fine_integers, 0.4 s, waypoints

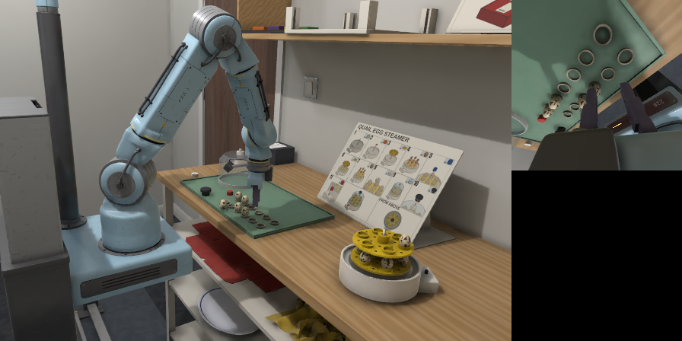R 423 -30 77, 0 0 -100, -63 -78 0, 32. Base. Camera -208 -975 514, 53 80 -30, 84 -54 4
42315,-3025,7681,29575,-10524,1,3161,0,0,0

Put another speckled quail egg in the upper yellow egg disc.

41352,1397,6681,29623,-10628,36,3161,-1,-68,0
